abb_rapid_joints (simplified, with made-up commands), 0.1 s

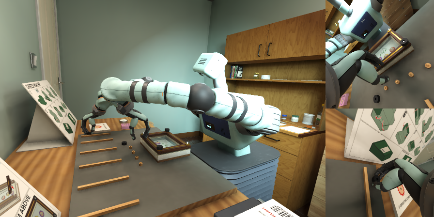R joints 127 50 -112 67 -121 83 -114, 744 -236 850, 0 1 -100, 73 -68 0, 15, tips 12 25 104, 21 53 105, 6 53 105. L joints 128 28 -96 46 -90 144 1, 569 28 905, 0 1 -100, 99 17 0, 32, tips 13 -17 105, 20 -62 106, 5 -62 106. Torso joints 86. Base. Camera 749 594 1131, -43 -88 -19, -90 43 5
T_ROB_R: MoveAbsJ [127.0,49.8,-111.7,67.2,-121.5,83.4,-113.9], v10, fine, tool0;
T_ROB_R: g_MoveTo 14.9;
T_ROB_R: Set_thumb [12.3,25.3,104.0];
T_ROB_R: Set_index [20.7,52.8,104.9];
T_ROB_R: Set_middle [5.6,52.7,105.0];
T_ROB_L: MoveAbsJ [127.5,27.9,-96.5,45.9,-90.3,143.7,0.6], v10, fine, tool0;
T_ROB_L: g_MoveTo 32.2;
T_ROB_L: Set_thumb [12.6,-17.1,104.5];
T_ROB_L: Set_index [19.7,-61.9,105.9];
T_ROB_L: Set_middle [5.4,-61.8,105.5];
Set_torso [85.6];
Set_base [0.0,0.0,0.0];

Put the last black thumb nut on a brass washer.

T_ROB_R: g_MoveTo 0.2;
T_ROB_R: Set_thumb [12.6,35.3,101.2];
T_ROB_R: Set_index [19.0,47.7,103.3];
T_ROB_R: Set_middle [5.3,48.0,103.3];
T_ROB_L: MoveAbsJ [126.9,28.1,-95.0,45.9,-89.6,142.1,4.0], v60, fine, tool0;
T_ROB_L: g_MoveTo 32.1;
T_ROB_L: Set_thumb [12.5,-17.2,104.5];
T_ROB_L: Set_index [19.8,-62.3,105.9];
T_ROB_L: Set_middle [5.4,-61.7,105.6];
Set_base [0.1,-0.1,0.0];
